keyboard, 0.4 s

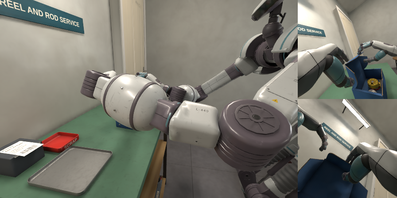R -81 164 885, -88 31 35, -30 -95 10, 41, tips 21 28 153, 30 89 155, 6 90 154. L -158 161 737, 12 71 69, 23 66 -72, 70, tips 21 -13 153, 30 -103 154, 6 -103 154. Base. Camera 1211, 0 27 96, 100 1 0

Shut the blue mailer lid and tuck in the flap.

R> d34 r17 w17 k5 q5 l13 z15 thumb 0 -8 0 index 0 7 0 middle 0 6 0
